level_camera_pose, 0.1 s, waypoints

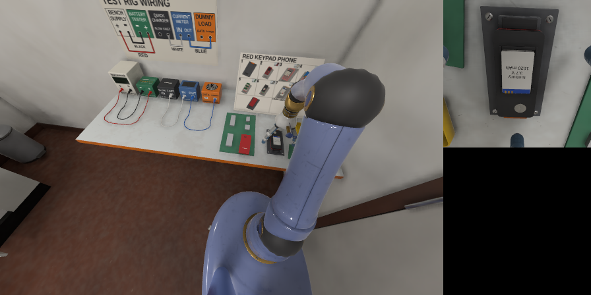R 277 565 460, 0 100 2, -80 -1 60, 142, tips 0 -82 147, 71 41 147, -70 41 146. Base. Camera 618, 0 82 57, 100 0 0
R569641365500600502420499560142t500500500i500500500m500500500 B500500500

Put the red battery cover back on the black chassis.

R568640365t500506500i497498500m503498500
